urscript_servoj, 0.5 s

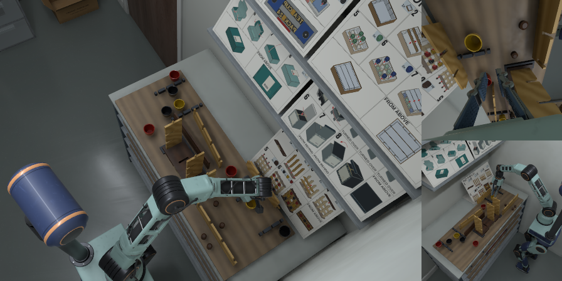R joints -14 35 -29 91 38 64 -122, 570 27 169, 4 30 -95, -100 -4 -6, 24. Torso joints 374. Base. Camera 92 -285 1744, 28 32 -90, 84 -54 7
servoj([-0.2474, 0.6088, -0.5039, 1.5856, 0.6657, 1.1254, -2.1334])
rq_move(211)
set_torso([0.374])
set_base([0.000, 0.000, 0.0000])

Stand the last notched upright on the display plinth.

servoj([-0.0308, 1.0149, -0.4076, 0.9436, 0.8546, 1.4394, -1.9820])
